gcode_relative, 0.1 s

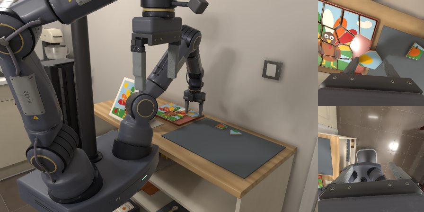R 354 -129 453, 0 0 -100, 0 -100 0, 110. L 85 645 60, 0 0 -100, 100 -5 0, 72. Base. Camera 644 -570 587, -51 79 -35, 84 55 2

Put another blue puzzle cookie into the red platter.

T1 G91 G1 X-0.1 Y0.5 Z0.1
T2 G91 G1 X-8.3 Y9.0 Z-4.6 A-0.1 B0.0 C5.6 S68.6
